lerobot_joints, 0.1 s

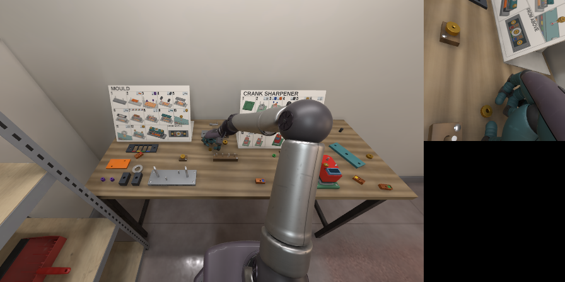R joints 10 41 23 89 28 33 -77, 598 156 792, 0 0 -100, 50 87 0, 15, tips 17 26 106, 17 68 108, 6 43 74, -10 40 66, -22 39 60. Torso joints 528. Base. Head 0 45. Camera 24 154 1417, 71 0 -71, 0 -100 0
{"j1.pos": 10.3, "j2.pos": 41.0, "j3.pos": 23.0, "j4.pos": 89.2, "j5.pos": 28.3, "j6.pos": 33.0, "j7.pos": -76.7, "grip.pos": 16, "thumb_x.pos": 17.2, "thumb_y.pos": 25.7, "thumb_z.pos": 106.3, "index_x.pos": 17.3, "index_y.pos": 68.5, "index_z.pos": 108.0, "middle_x.pos": 6.4, "middle_y.pos": 43.4, "middle_z.pos": 73.9, "ring_x.pos": -9.6, "ring_y.pos": 40.2, "ring_z.pos": 65.8, "little_x.pos": -21.5, "little_y.pos": 38.7, "little_z.pos": 59.6, "t1.pos": 528.3, "forward.pos": 0.0, "left.pos": 0.0, "turn_left.pos": 0.0, "pan.pos": 0.1, "tilt.pos": 44.8}

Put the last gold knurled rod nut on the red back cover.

{"j1.pos": 10.0, "j2.pos": 42.5, "j3.pos": 23.5, "j4.pos": 90.2, "j5.pos": 28.4, "j6.pos": 30.4, "j7.pos": -77.5, "grip.pos": 17, "thumb_x.pos": 17.1, "thumb_y.pos": 25.2, "thumb_z.pos": 106.4, "index_x.pos": 17.3, "index_y.pos": 69.3, "index_z.pos": 108.0, "middle_x.pos": 6.4, "middle_y.pos": 43.6, "middle_z.pos": 73.6, "ring_x.pos": -9.6, "ring_y.pos": 40.3, "ring_z.pos": 65.9, "little_x.pos": -21.3, "little_y.pos": 38.6, "little_z.pos": 59.6, "t1.pos": 528.3, "forward.pos": 0.0, "left.pos": -0.2, "turn_left.pos": 0.0, "pan.pos": 0.1, "tilt.pos": 44.8}
